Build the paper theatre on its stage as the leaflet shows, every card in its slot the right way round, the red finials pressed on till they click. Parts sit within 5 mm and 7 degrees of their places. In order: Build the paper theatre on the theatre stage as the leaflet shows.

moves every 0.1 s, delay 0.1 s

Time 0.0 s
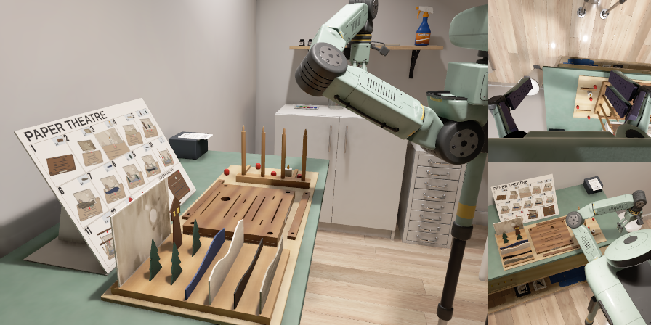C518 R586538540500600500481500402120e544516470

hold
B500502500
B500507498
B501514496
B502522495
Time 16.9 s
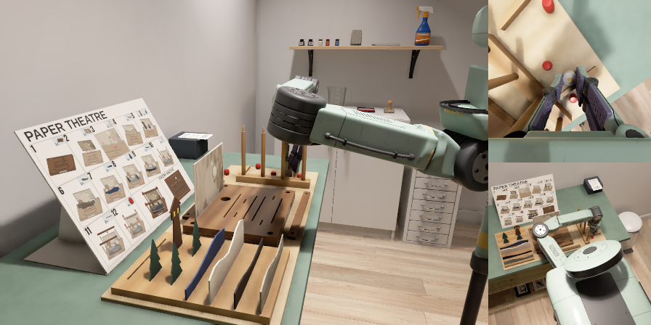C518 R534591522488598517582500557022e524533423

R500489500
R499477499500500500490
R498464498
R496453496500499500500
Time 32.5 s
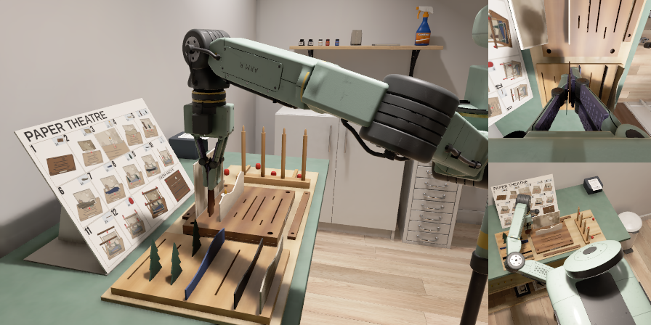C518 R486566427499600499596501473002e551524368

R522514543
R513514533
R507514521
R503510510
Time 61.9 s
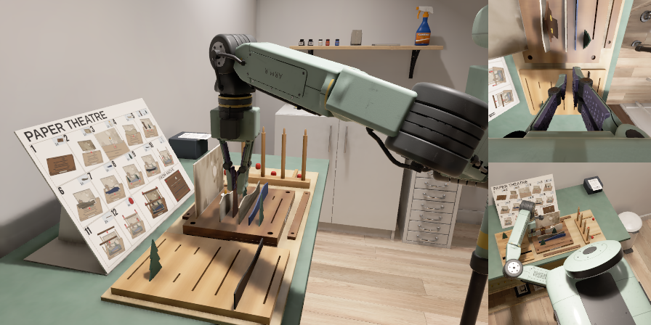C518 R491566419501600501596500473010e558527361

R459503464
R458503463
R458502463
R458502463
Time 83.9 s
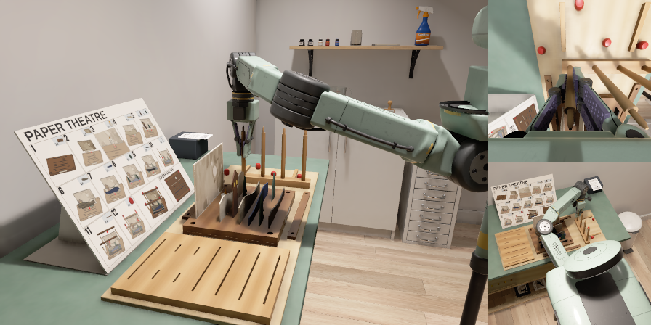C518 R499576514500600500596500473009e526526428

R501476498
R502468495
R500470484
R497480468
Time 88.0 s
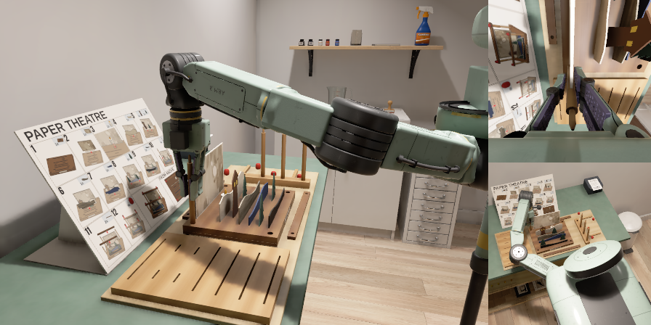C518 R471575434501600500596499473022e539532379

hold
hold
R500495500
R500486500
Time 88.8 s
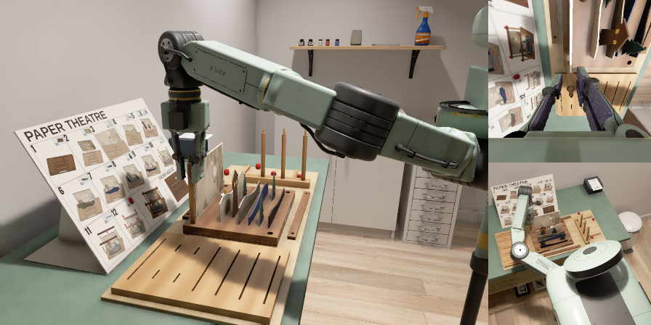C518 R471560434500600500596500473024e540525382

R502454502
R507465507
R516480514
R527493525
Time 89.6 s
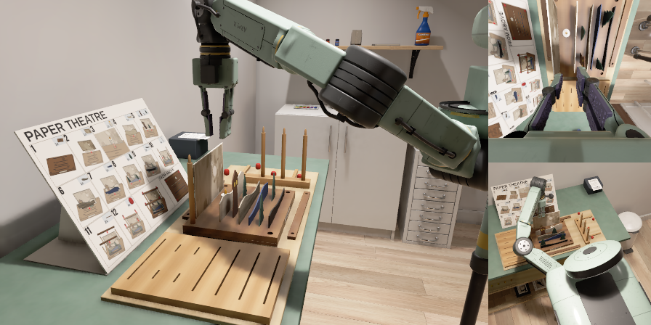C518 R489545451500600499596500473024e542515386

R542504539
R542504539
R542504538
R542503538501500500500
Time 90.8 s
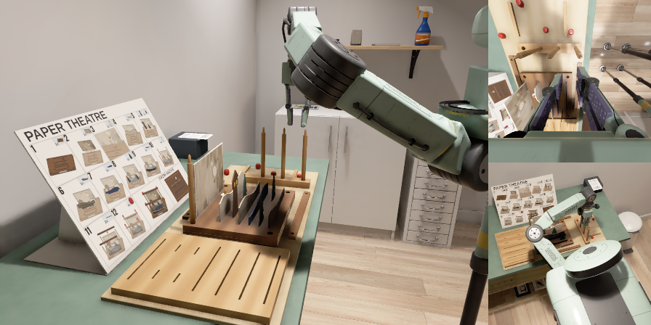C518 R538550499500600500596500473024e534511411

R514529512e486522513
R505543505e483532505
R501548501e487529499
R500544500
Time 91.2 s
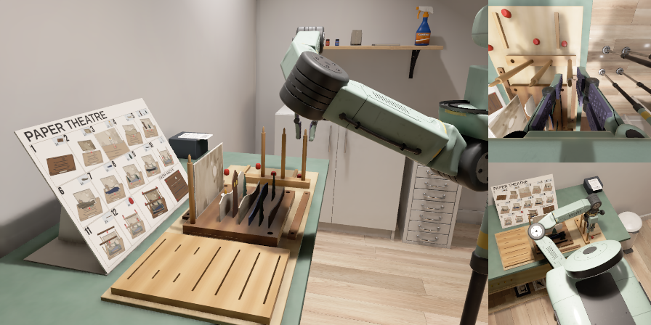C518 R542565502500600500596500473024e529521414

R500533500
R500522500
R500513499
hold
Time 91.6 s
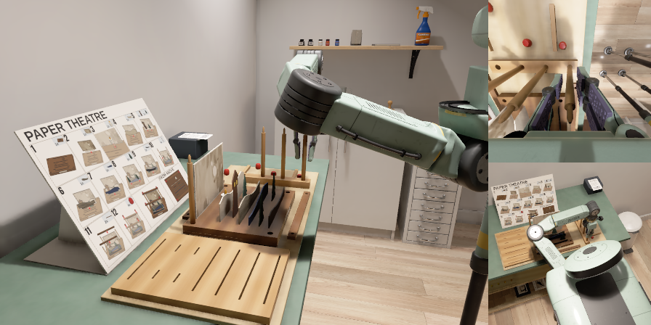C518 R542576502500600500596500473024e527526413

R500501500
hold
hold
R500500500500500500482
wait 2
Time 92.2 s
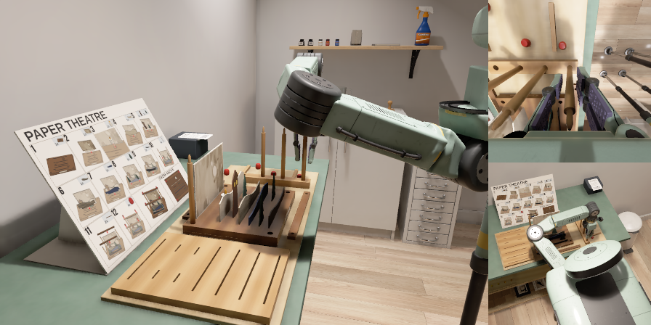C518 R542576502500600500596500473023e527526413

hold
hold
hold
hold
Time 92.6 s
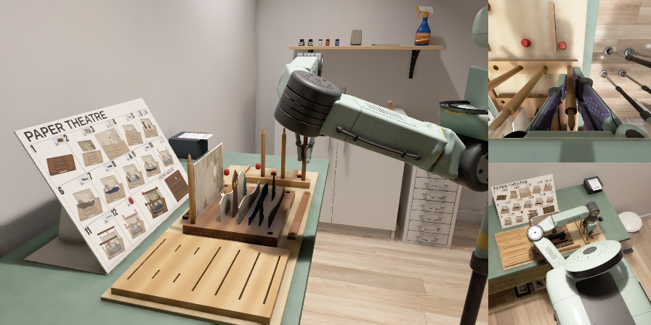C518 R542576502500600500596500473009e527526413

hold
R500494500
R500485500
R499476498
R498471495
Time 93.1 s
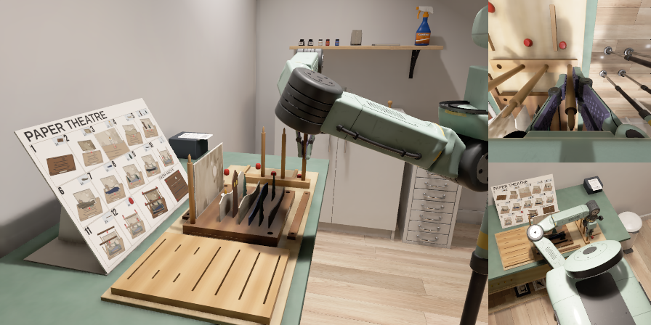C518 R542571502500600500596500473009e528524413

R495475485
R491486471
R487495456
R484500447
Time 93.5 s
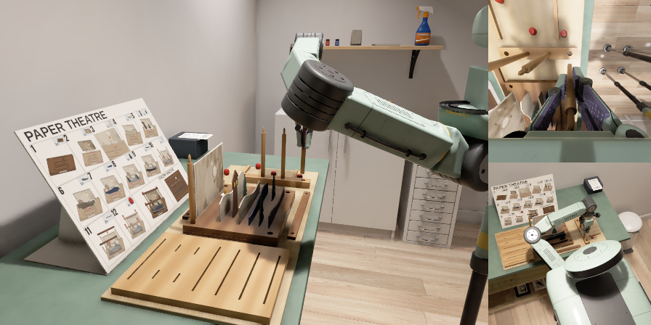C518 R539564491500600501596501473009e531523402

R482502443
R482502443e521509447
R482502445e528501449
R481502443e536495449
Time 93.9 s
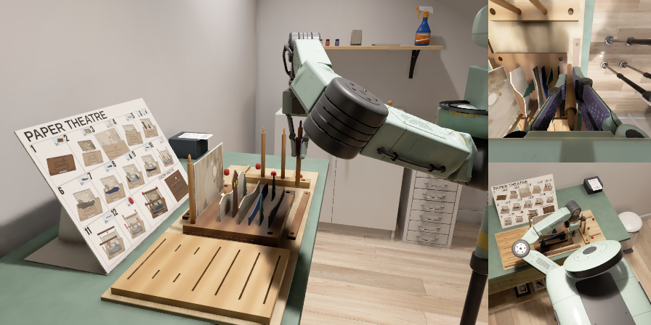C518 R532564467500600501596501473009e540527380

R481502443e538497453
R480502444e535504459
R479502445499500500500e537499464
R478502445e536500469
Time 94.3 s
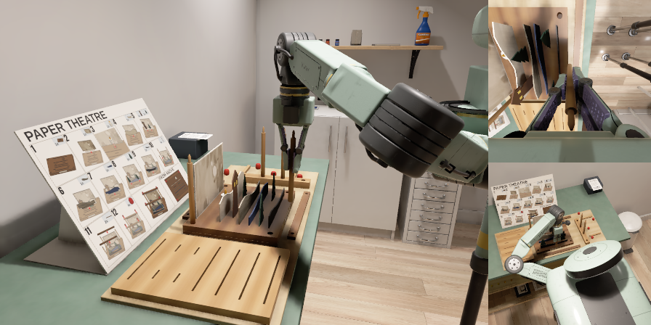C518 R524565444500600501596500473009e556527362

R477501449e533496476
R475502454e528496482
R477505466e517498489
R484509480
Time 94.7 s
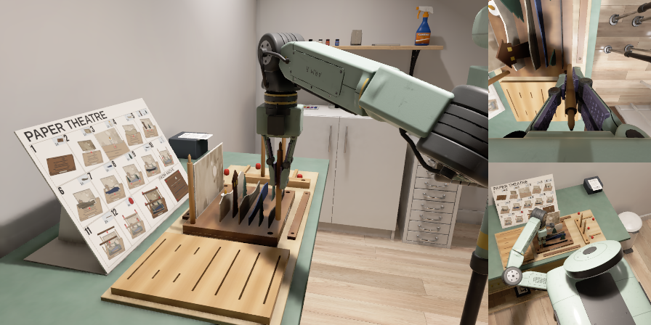C518 R515566425500600501596500473009e568527354

R490510491
hold
hold
hold
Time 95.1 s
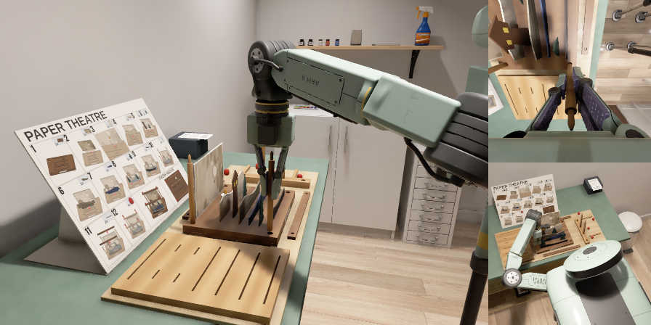C518 R513569422500600500596500473009e568528353

hold
R500504501
R500508501
R500510500
R500509500
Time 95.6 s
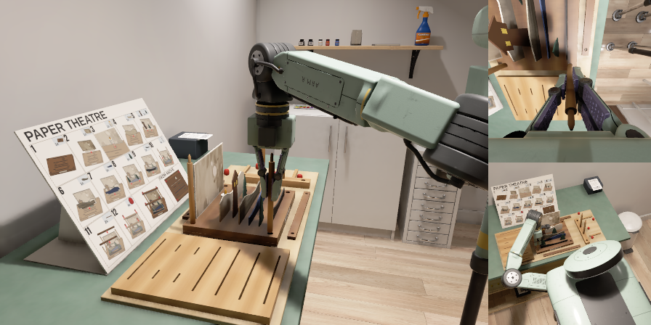C518 R513571423500600500596500473009e567529353

R500508500
R500507500
R500505500
hold
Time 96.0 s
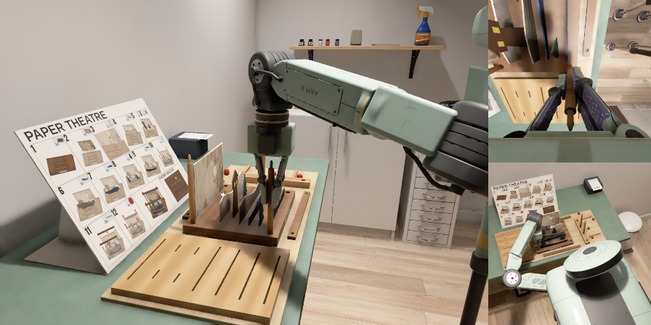C518 R513574423500600500596500473009e567531353

hold
R500500500500500500515
hold
hold
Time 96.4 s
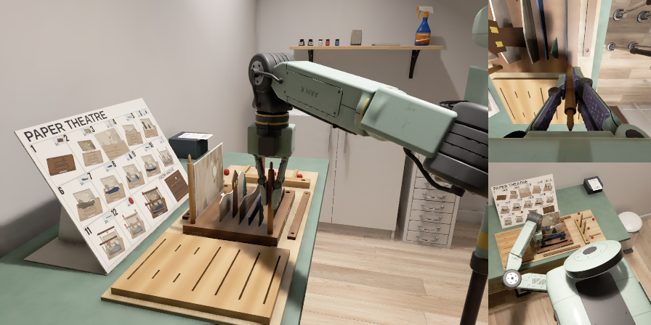C518 R513574423500600500596500473013e567531353

hold
hold
hold
R500495500
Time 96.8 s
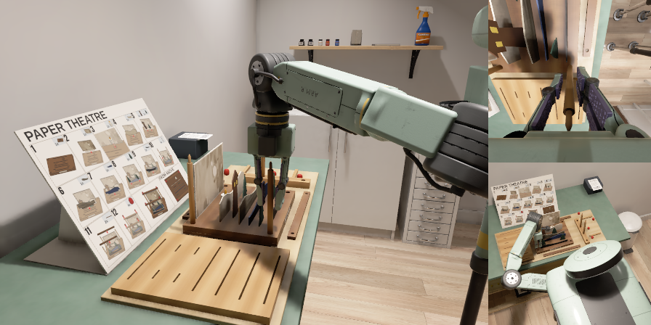C518 R513574423500600500596500473024e567531353

R500486500
R500472500
R500459500
R500452501
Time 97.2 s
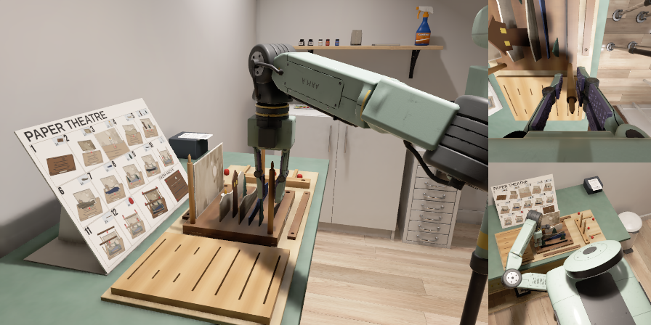C518 R513566422500600500596500473024e568526354

R500453503
R500462512
R500477526
R501490540
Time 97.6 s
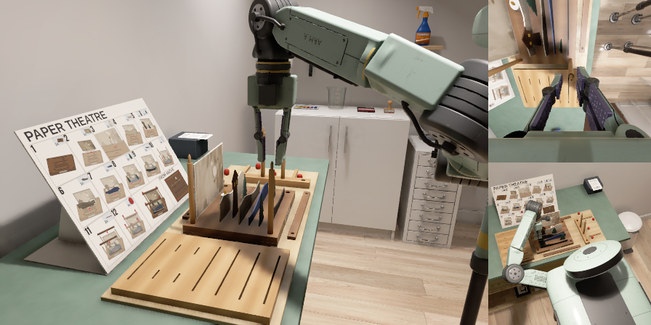C518 R513549426500600500596500473025e565517360

R501497551
R501501556
R502502560
R502502559e468498539
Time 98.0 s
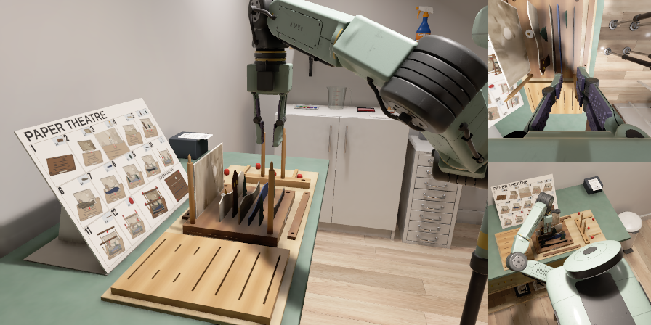C518 R513548447500600500596500473025e554511374

R502502559e468501542
R501502559e471500545
R501501558e471506547
R502501558e474507549
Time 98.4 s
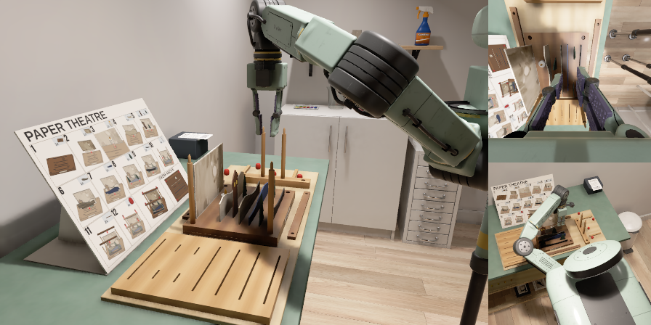C518 R513548471500600499596499473024e540512393

R502503559
R501502559
R502501557
R501506550
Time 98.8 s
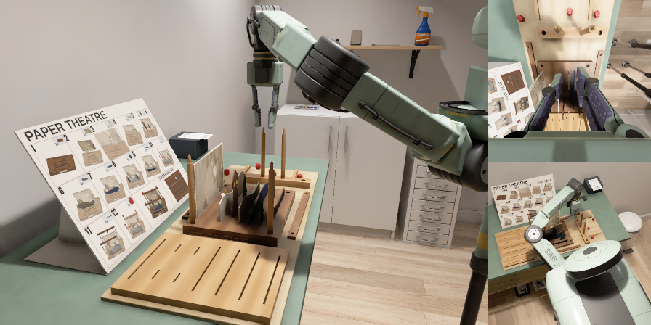C518 R513549496501600499596499473024e534512415

R500513537
R500526523
R500541510
R499548502
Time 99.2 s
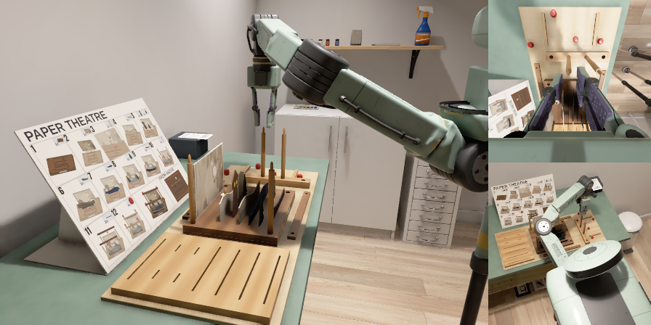C518 R513556510500600499596500473025e530516423

R499546500
R499538499
R500525499
R500513499
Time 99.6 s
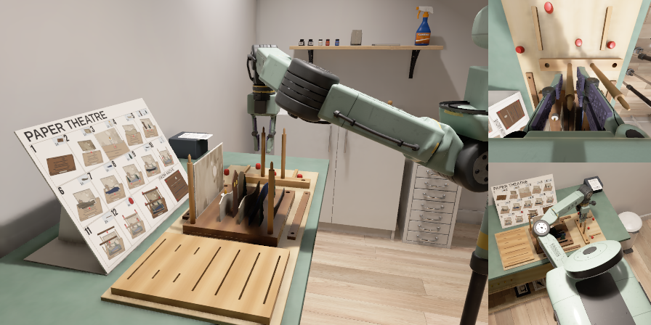C518 R513574510500600500596500473024e528523421

R500505500
hold
R500500500
hold
R500500500500500500482
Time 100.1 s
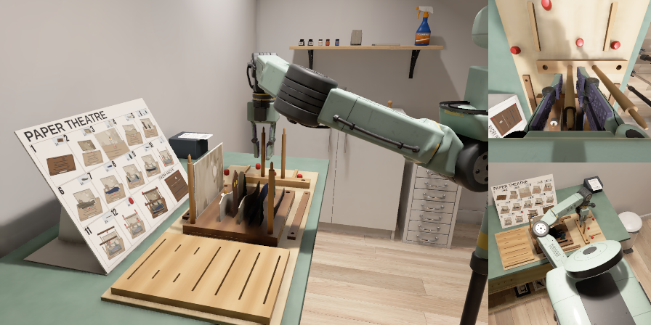C518 R513576510500600500596500473024e527523421

hold
hold
hold
hold
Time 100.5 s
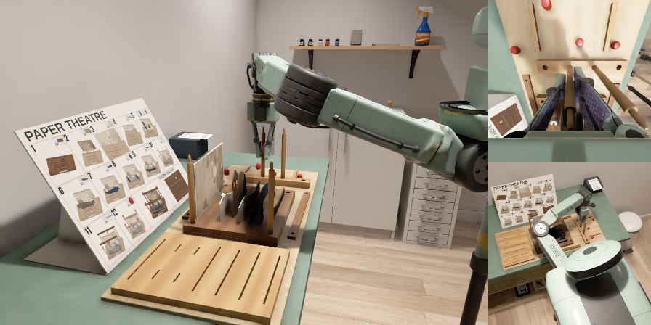C518 R513576510500600500596500473010e527523421

hold
R500495500
R500486500
R499475500
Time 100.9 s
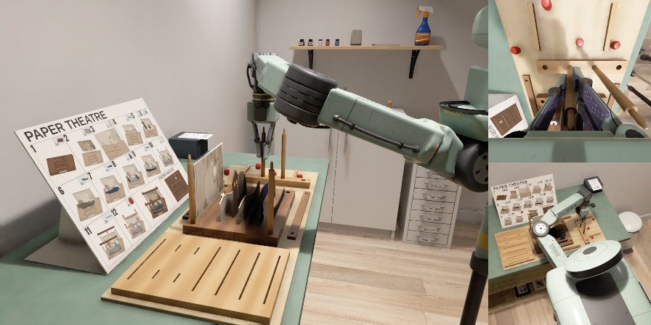C518 R513575510500600500596500473009e528522421

R496468498
R487468491
R474473481
R464478473
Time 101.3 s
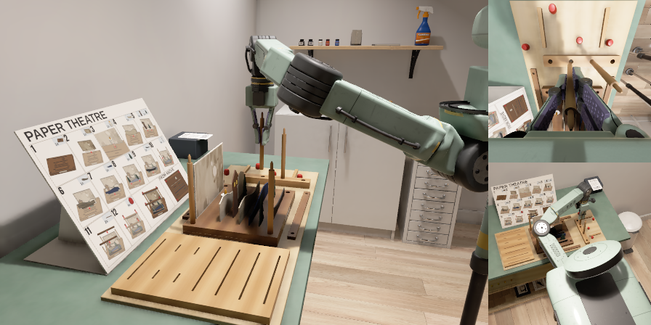C518 R510562507500600500596500473009e530518420

R458479469
R459480471
R462483473
R471494479
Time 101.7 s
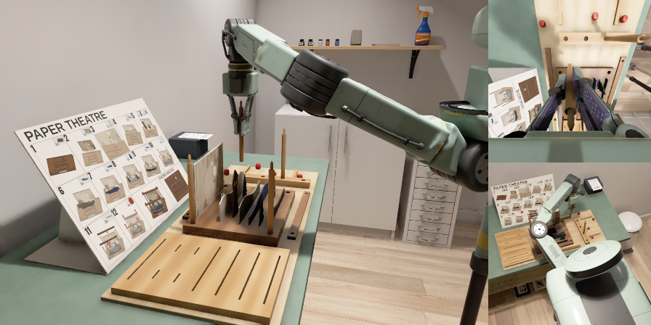C518 R493554495501600500596500473009e531517416

R480507485
R489523492
R495535497
R499537499
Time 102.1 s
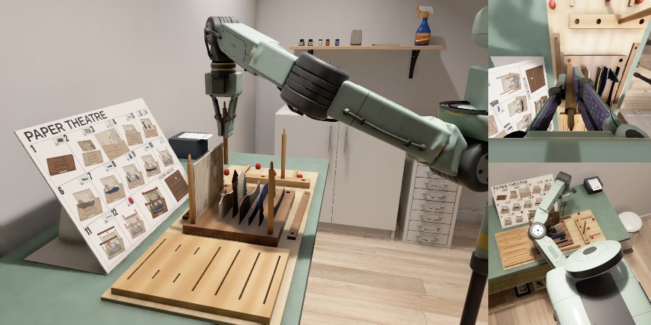C518 R486559489500600500596500473009e529521413

R500527500
R500515500
R500507500
hold
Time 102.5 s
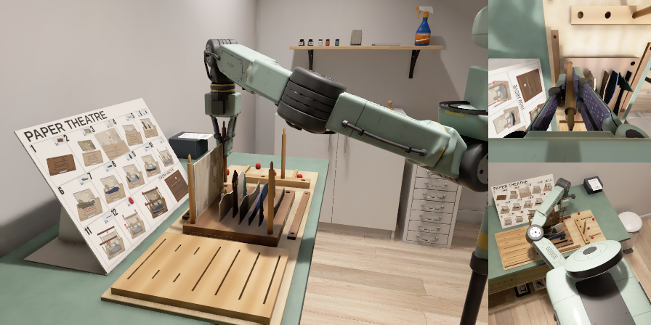C518 R486569489500600500596500473009e528525411

hold
hold
R501503501
R501507501
R500510500
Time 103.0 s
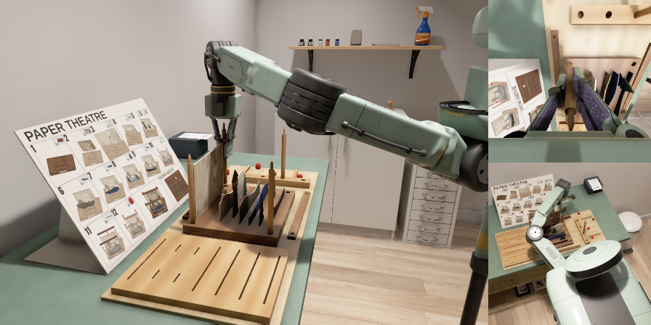C518 R486570489500600500596500473009e528525411

R500510500
R500508500
R500507500
hold
